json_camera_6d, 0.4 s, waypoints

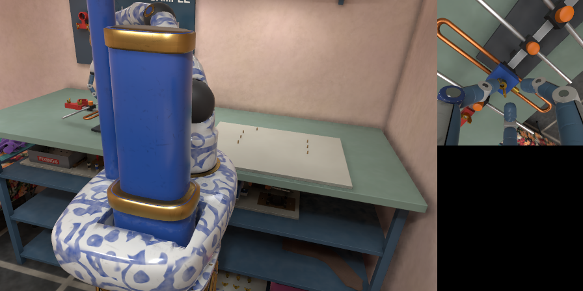R -447 -197 1240, -5 92 40, -12 39 -91, 33, tips 0 -25 146, 21 12 147, -21 12 146. Base. Camera 500, 6 -91 -41
{"arm": {"position": [-0.447, -0.197, 1.240], "rotation": [0.992, 0.094, -0.087, -0.117, 0.392, -0.912], "gripper": 0.033, "thumb": [0.000, -0.025, 0.146], "index": [0.021, 0.012, 0.147], "middle": [-0.021, 0.012, 0.146]}, "base": [0.000, 0.000, 0.000]}

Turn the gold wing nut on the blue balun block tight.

{"arm": {"position": [-0.448, -0.187, 1.243], "rotation": [0.982, 0.119, -0.145, -0.180, 0.384, -0.905], "gripper": 0.034, "thumb": [0.000, -0.024, 0.146], "index": [0.021, 0.013, 0.146], "middle": [-0.022, 0.013, 0.147]}, "base": [0.000, 0.000, 0.000]}
